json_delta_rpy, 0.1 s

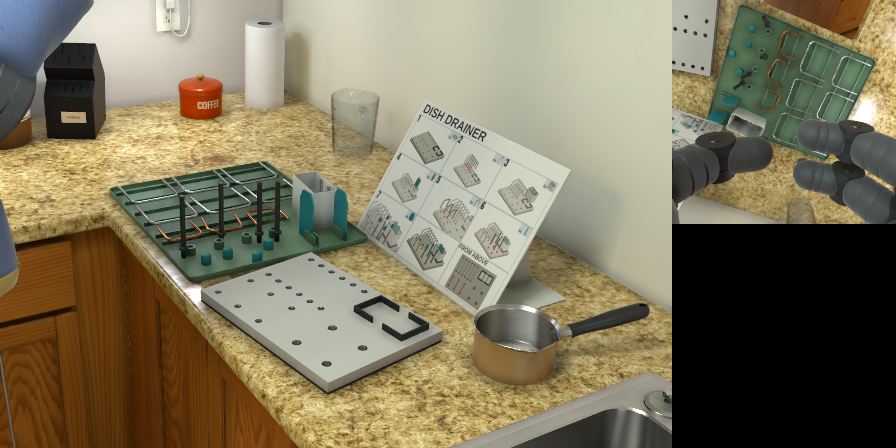R 773 107 525, 0 0 -100, 0 100 0, 14, tips 0 -19 158, 15 18 160, -15 18 160. Base. Camera -397 -1195 839, 69 59 -43, 66 -75 4

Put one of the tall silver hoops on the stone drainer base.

{"arm": {"position": {"x": -0.8, "y": 2.2, "z": 0.3}, "grip": 0.10}, "base": {"forward": -6.3, "left": 12.1, "turn_left": 1.8}}
